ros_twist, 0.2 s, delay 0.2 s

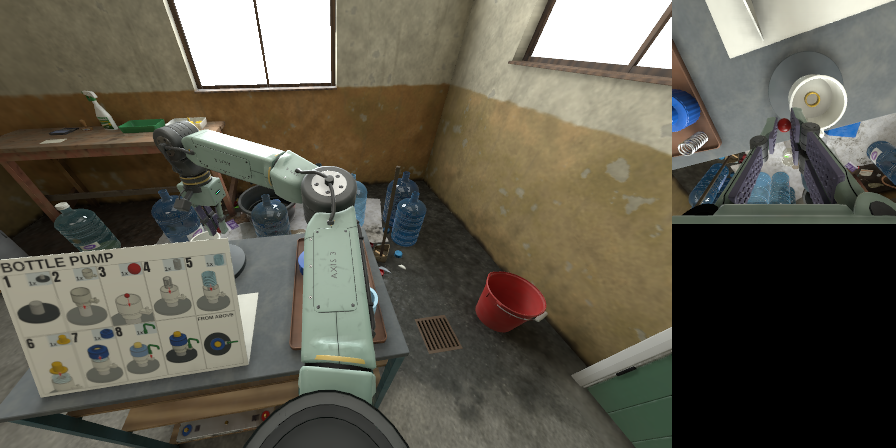R 755 279 164, -1 -1 -100, 25 97 -1, 16. Base. Camera 240 -8 584, 76 -7 -65, -10 -100 0

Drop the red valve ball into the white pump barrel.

twist: {linear: {x: -0.005, y: 0.051, z: -0.031}, angular: {x: 0.00, y: 0.00, z: 0.00}}
gripper: {position: 0.014}
cmd_vel: {linear: {x: 0.000, y: 0.000}, angular: {z: 0.00}}
